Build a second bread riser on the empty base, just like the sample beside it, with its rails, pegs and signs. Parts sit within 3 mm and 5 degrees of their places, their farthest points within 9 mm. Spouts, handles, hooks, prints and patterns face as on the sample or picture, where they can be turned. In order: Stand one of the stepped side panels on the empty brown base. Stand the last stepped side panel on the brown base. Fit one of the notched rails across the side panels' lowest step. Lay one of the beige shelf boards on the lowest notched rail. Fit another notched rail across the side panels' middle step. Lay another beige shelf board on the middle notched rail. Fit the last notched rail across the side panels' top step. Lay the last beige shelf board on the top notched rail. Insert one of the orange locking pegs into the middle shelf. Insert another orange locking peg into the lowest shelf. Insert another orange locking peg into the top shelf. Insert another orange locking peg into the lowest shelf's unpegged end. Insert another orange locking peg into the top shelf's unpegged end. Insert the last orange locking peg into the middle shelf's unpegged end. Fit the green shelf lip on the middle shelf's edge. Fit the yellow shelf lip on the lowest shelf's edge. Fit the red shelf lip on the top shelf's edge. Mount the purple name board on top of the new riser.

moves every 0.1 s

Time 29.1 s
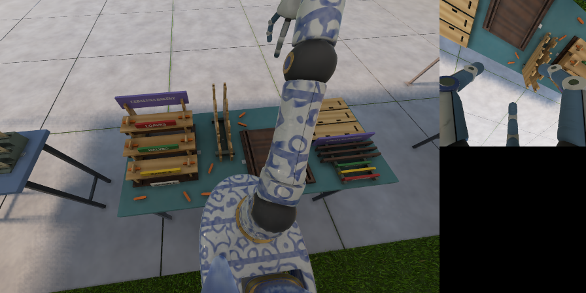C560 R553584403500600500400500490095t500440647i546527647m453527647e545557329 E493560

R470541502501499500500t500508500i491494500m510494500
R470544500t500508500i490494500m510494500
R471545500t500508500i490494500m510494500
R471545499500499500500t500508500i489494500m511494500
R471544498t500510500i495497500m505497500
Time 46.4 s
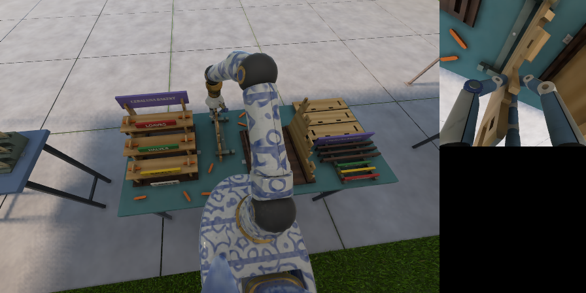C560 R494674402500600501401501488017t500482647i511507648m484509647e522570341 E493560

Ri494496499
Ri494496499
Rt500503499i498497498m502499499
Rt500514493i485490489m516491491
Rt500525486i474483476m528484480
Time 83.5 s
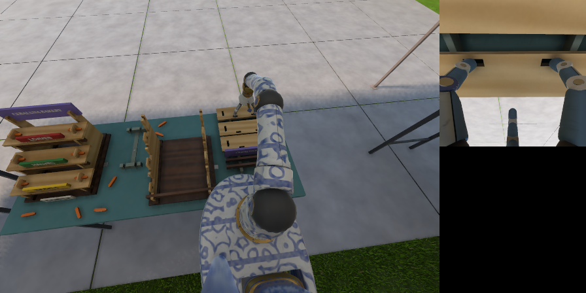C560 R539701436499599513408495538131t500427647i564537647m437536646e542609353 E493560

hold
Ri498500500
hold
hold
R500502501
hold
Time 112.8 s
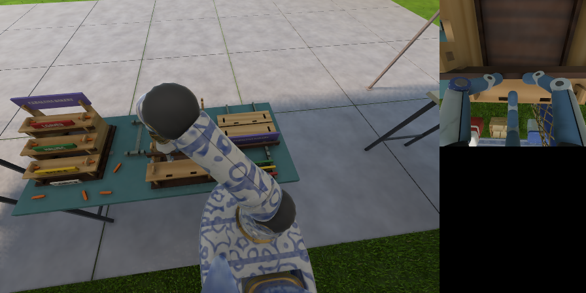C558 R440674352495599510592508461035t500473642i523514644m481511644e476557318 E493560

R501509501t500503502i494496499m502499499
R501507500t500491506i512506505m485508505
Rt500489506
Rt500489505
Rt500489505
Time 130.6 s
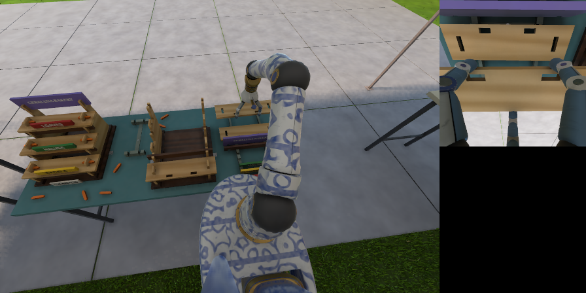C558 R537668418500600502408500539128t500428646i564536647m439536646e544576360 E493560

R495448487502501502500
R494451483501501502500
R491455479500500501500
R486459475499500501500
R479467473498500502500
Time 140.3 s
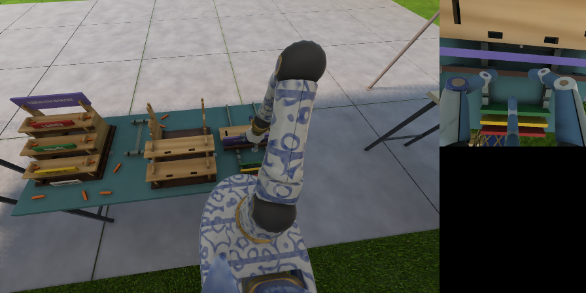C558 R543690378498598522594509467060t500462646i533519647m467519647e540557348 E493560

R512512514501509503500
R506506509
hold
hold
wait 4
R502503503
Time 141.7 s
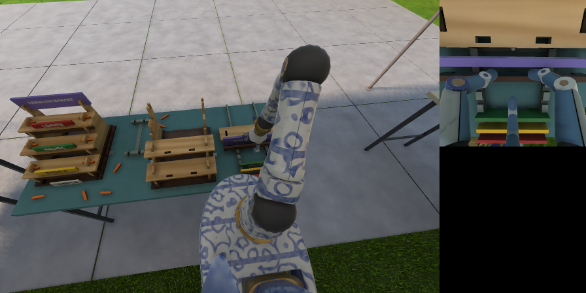C558 R546693380498597522592511463060t500462646i533519647m467519647e544561351 E493560

R501514504
R501514504
R501514505500501500500
R501514505
R501511505
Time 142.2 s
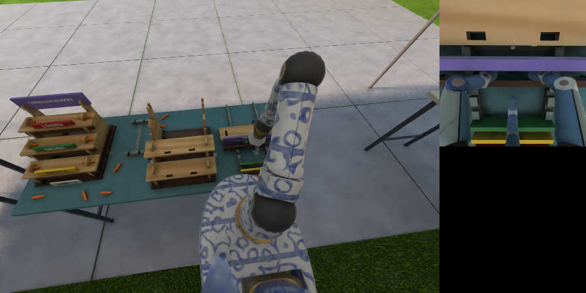C558 R546699380498598522592510462060t500462646i533519647m467519647e546566354 E493560

R501508505
hold
R501503504
hold
hold
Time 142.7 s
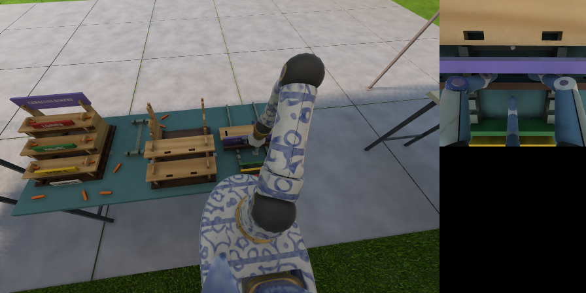C558 R546701380498598522592510462060t500462646i533519647m467519647e547568355 E493560

Rt500504500i497498500m509495500
Rm508496503
Rm511494500
Rm512493498
Ri499500500m514492497
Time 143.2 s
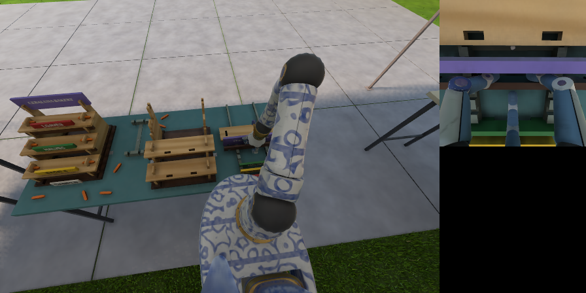C558 R547701380498598522592510462044t500466646i530517647m481511647e547568355 E493560

Rm513492497
Rm512493496
Rm513492495
Rm510494495
Rt500500501m513493494
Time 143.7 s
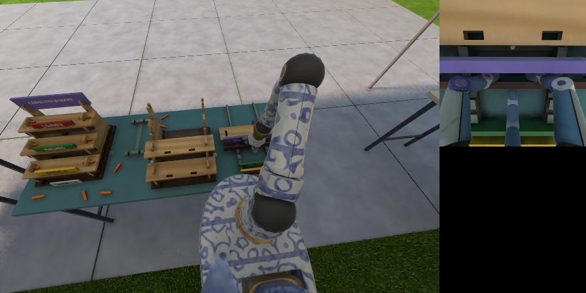C558 R547701380498598522592510462035t500466646i530517647m493504644e547568355 E493560

Rm513493492
Rt500502501i499500500
R501502505t500503500i498501500
R501498505t500504499i497501500
R501492504t500505497i496501499
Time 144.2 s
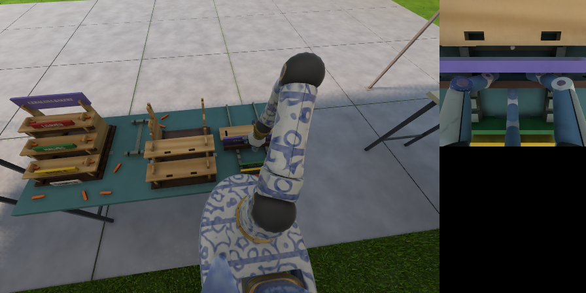C558 R547699380498598522592510462034t500465647i530517647m494503644e547567355 E493560

R499483502
R497474500499500501500
R493464498t500499501i498501500
R489456497i496501499
R485453497498501501500t500499502i494502499e487440429
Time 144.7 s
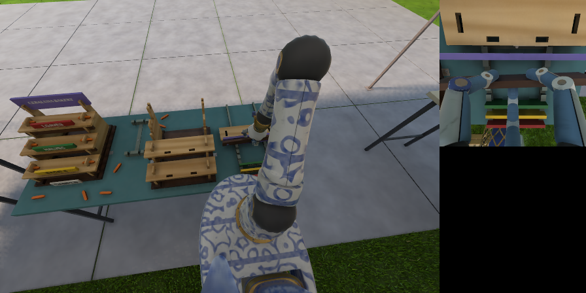C558 R543680377498598522592510462034t500465647i531516647m496503643e538553344 E493560

R480453499498500500500t500502501i492504499e483445424
R474456500498500500500t500504500i491505499
R469462501497501500500t500505498i490505499
R464469501497501499500
R459476501
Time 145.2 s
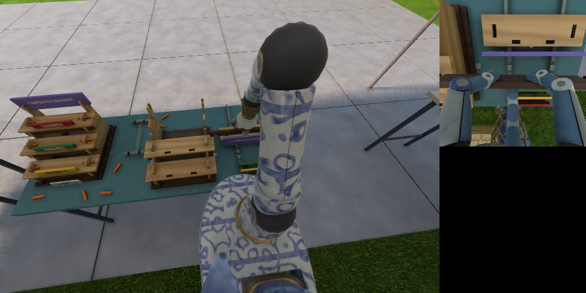C558 R525658376498598520592509462034t500466647i528518647m494504644e524540327 E493560

R454483501498500498500
R453489501497500498500
R450492501
R449494501
R447495502e504483456
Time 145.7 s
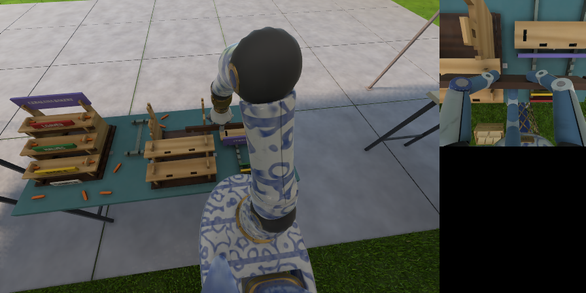C558 R497650375498598518592509462034t500466647i528518647m494504644e513539320 E493560

R447495503
R446494504499500499500
R445494503499500500500
R445496504
R446498505
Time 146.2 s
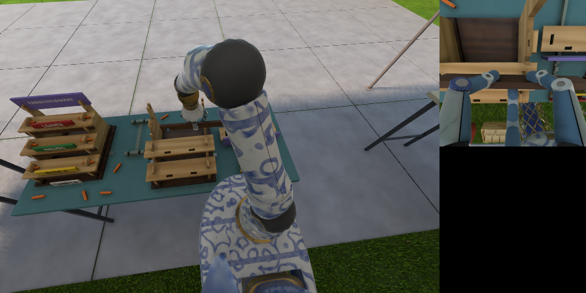C558 R471648375499599517592508461034t500466647i528518647m494504644e502543322 E493560

R446500507
R449503508
R458509508500500500500
R469514508
R481514507
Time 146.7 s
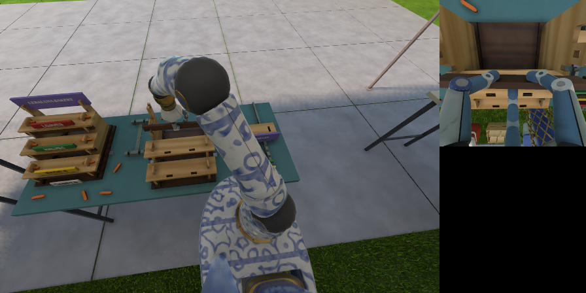C558 R448652378499599516592507461034t500466647i528518647m494504644e490552327 E493560

R490510505
R495505503500499500500
hold
R497500503500500500500
hold
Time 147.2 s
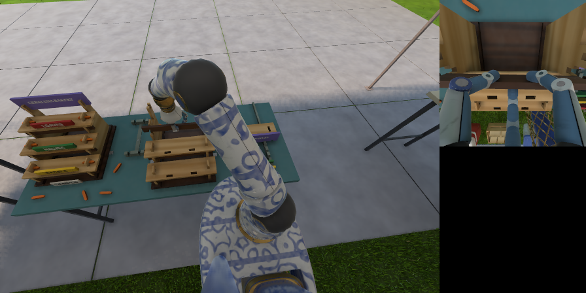C558 R447654378498599516592508462034t500466647i528518647m494504644e489554328 E493560

hold
R495501506500499499500
R494503509499498498500
R495505508
R496506506
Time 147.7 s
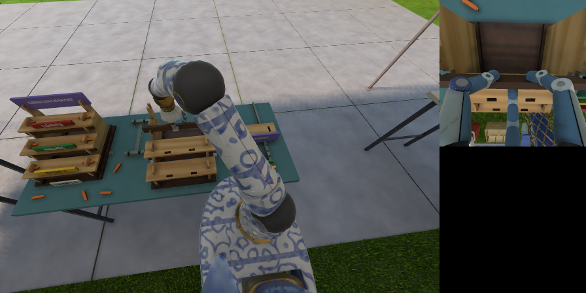C558 R447655380499599515593507463034t500466647i528518647m494504644e488556330 E493560

R497507504
R496508503
R496509503
R496510503
R496508503
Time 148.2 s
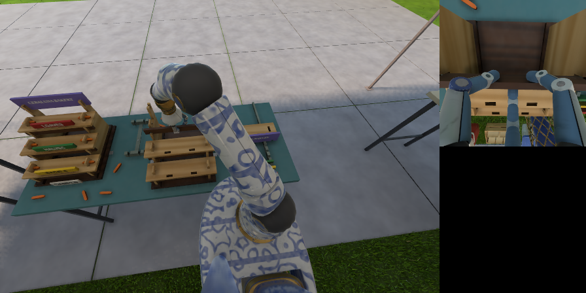C558 R446660380498599515593507463034t500466647i528519647m494504644e487558331 E493560

R496507503
R496506503
R496505503
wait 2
Rt500500499i501499500m506496496
R497500503t500501500i499500500m501500500
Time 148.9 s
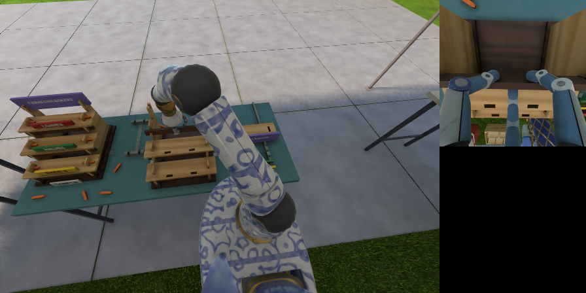C558 R446662380498599515593507463034t500465646i529518647m494504644e486559332 E493560

R496495504t500499500i500501500m499501500
R496489504t500499500i501502500m499501500
R497485502499500500500t500498500i502502500m499501499
R499486501498501499500t500497500i503502500m499501499
R501493498496501499500t500496500i503502500m496502500
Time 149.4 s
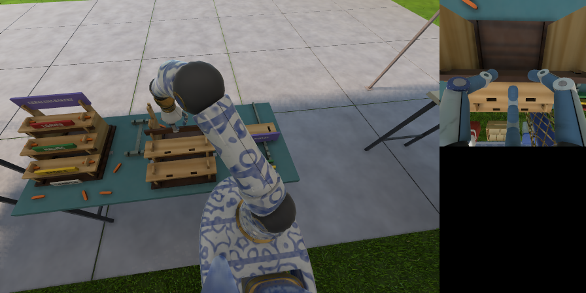C558 R447656379498599513592506462041t500462647i531520647m492506644e488557330 E493560

R502500495494501499500t500499500i501500500m490506502
R501506497t500502500i499498500m485508503
R497511501t500504500i497497500m483509502
R495515502t500504500i497498500
R494517502499500500500i497499501
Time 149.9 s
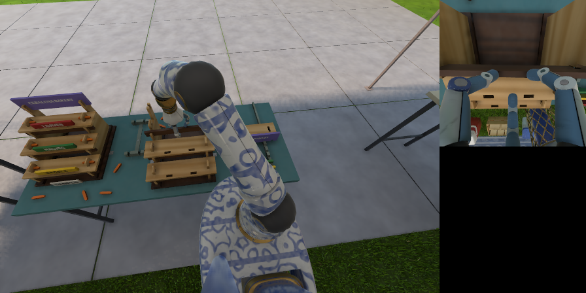C558 R448658378500600510592504461052t500465647i532517645m473516646e488557332 E493560

R492519503i496500502
R493521503i499502502
R493521503t500506498i495499501m506497498
Rt500510497i489495499m512493496
Rt500515496i482490497m517490493
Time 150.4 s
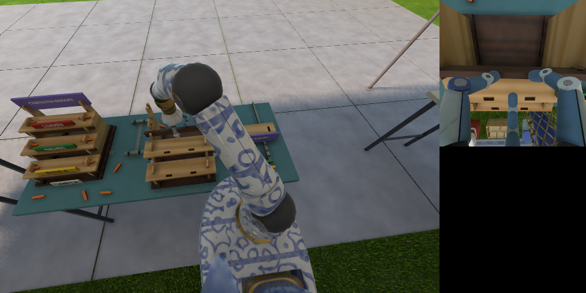C558 R447659378500599511592505462045t500468645i531519642m479512644e486558332 E493560

R496518502t500516495i480488496m515491493
R497513501t500512497i486491498m507496497
R500506500t500505500i497498502m497502502
R501504500t500498503i504502504m491505505
Rt500495503i507504504m490506504
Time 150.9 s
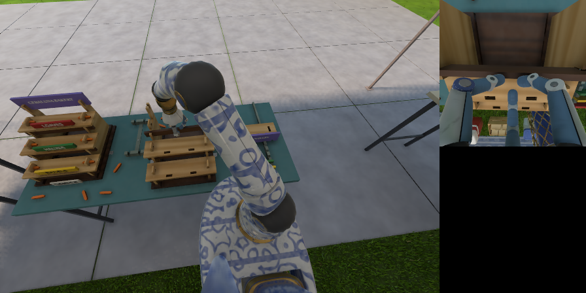C558 R447659377498600509592506461024t500476643i515508641m484510643e488557332 E493560

Rt500494503i509505504m491505503
Rt500494502i509506504m493504502
R497505503t500494503i509506504m495503502
R497502503t500493502i510507504m495503501
R497497503t500490502i512508504m494504501
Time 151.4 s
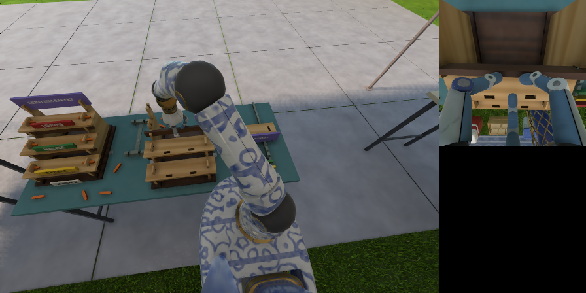C558 R448659377498600508592505461037t500472645i520510643m475515645e488557332 E493560

R498491504500500499500t500490502i513509504m493504501
R500488505501500500500i511507503m494503501
R509492507501500499500i505503501
R518497510501501497500
R522499513502501496500
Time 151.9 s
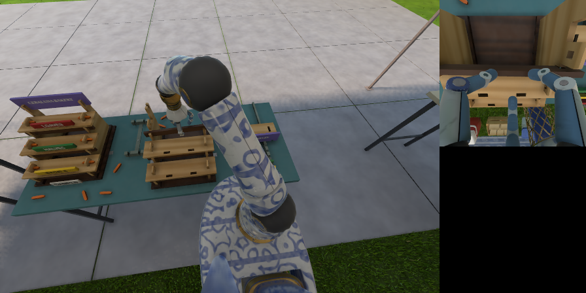C558 R455655379500599510592504461059t500462647i533519647m468519647e491554330 E493560

R523501512502500496500
R517504510501500497500
R509508509501500498500
R502512507
R497514505
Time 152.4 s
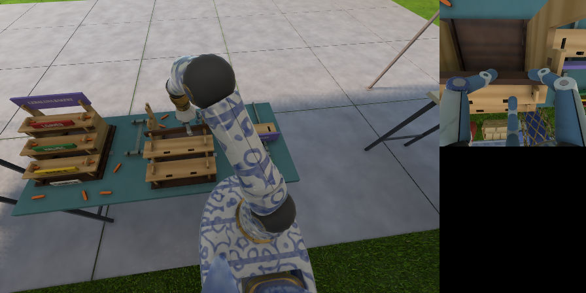C558 R463658382503599512592502461059t500462647i533519647m467519647e493554332 E493560

R495512505
R495509505501500499500
R496505505
hold
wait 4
R496499505
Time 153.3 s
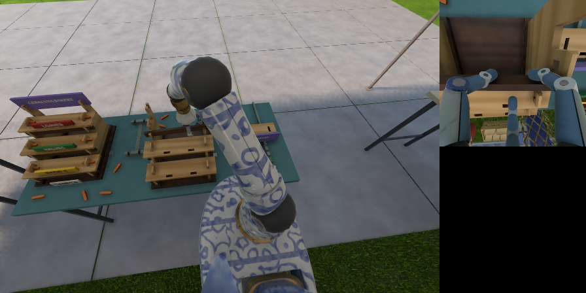C558 R462663382503599512592502461059t500462647i533519647m467519647e491556333 E493560

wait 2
Rt500504500i497498500m508495502
Rm511494501
R496499505m512493500
Rm514492497
Ri499500500m514492497
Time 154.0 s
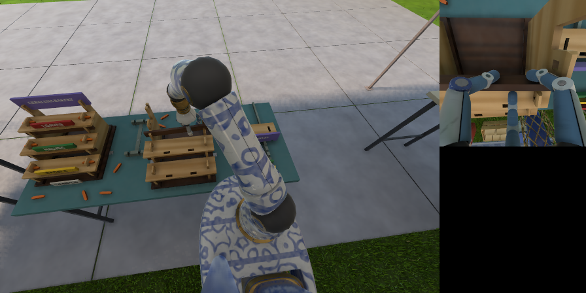C558 R462662382503599512592502461045t500466647i530517647m480511647e491556333 E493560

Rm513493496
Rm513493495
Rm512493495
Rm512493494
Rm513492493
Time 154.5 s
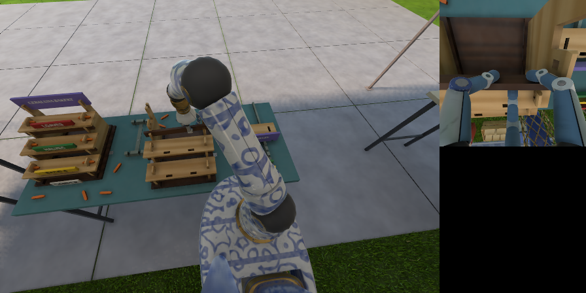C558 R462662382503599512592502461034t500466647i530517647m494504644e491556333 E493560

Rm513492492
Rt500501499i499500500
Ri498500500
R496500506t500502499i497501500
Rt500503499i496501500
R496501507
R496501508
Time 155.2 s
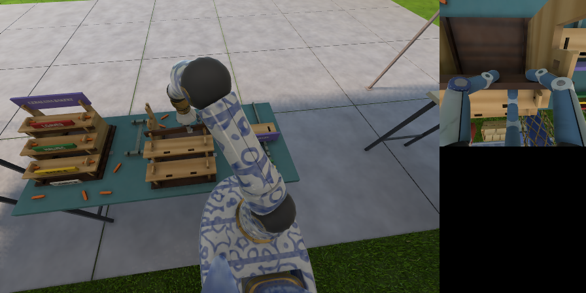C558 R462663382504599512592501461034t500466646i530516647m495503644e491557334 E493560

R495500508501499500500
R495500508
R496500507
R496500506
R496501505500501499500
R497501504
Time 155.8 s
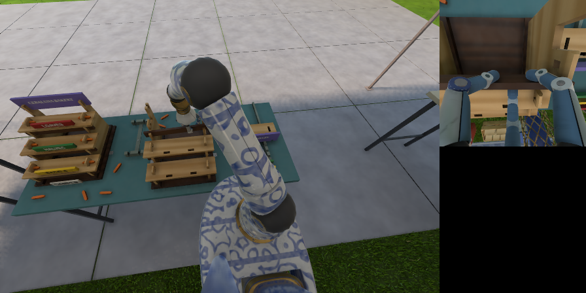C558 R462663382503599512592501461033t500466646i530517647m495503644e491557334 E493560

R496502505
R496501506
R496501507
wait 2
R495500506t500500501i500500499m506496496
R495498506t500499500i500499500m500499500
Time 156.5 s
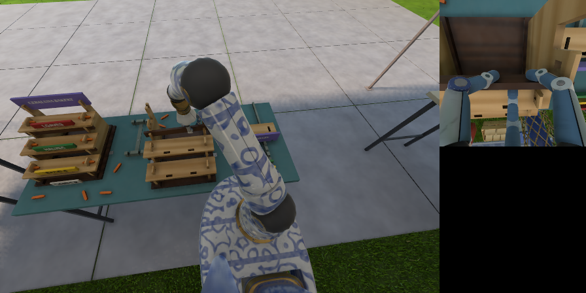C558 R462664382504599512592501460034t500466646i530516647m495503644e491557334 E493560

R495494505i501500500m499500500
R496489505t500498499i501501500
R497484503500500500500t500498500i502502500m499500499
R498484501499500500500t500497500i503502500m499501499
R498491497498500502500i502501500m497502500
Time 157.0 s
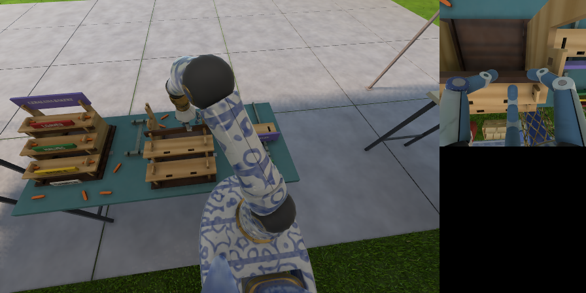C558 R462658382503599512592502460038t500463646i532517647m493504644e493554332 E493560

R499500494496499503500i499500500m490506502
R498506497497499502500t500501500i497499499m485508502
R496509502t500503501i497499500m483510502
R495511504t500504501m487508501
R496510505t500503500
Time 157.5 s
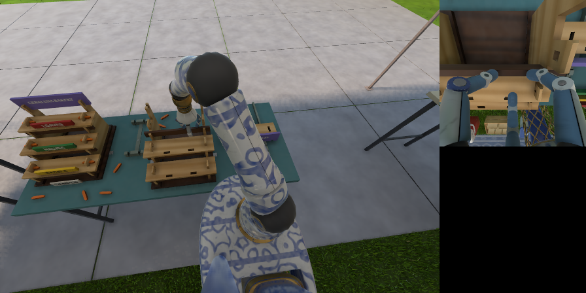C558 R463660379499600508592504461050t500464647i531517647m476514646e494554333 E493560

R496509505i499500500m496502500
R496512505t500502500
R496512504
Rt500502500i497498500m503498499
Rt500505499i493494499m508495498
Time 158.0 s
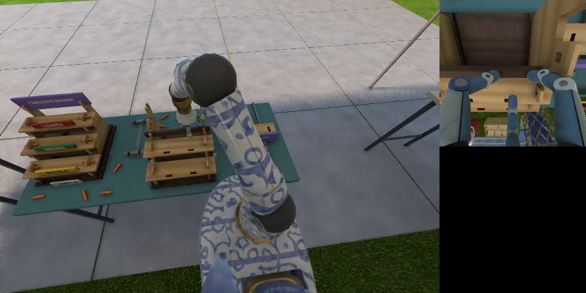C558 R462661380499600509592505461052t500466646i530519646m471517646e493555334 E493560

R498510504t500508498i488492497m512493496
R498504503t500508498i488491497
R499497503t500507499i493495499m504498499
R499495503t500495502i508504503m489506503
hold
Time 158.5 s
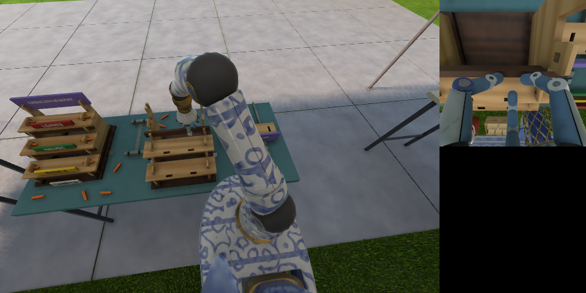C558 R462660380499600508592504461034t500472645i521512644m480512644e494554333 E493560

hold
hold
R498495502t500497500i504502500m497502500
R502489500t500492500i508505500m493505500
R512483497t500487500i512507500m489507500e528457454
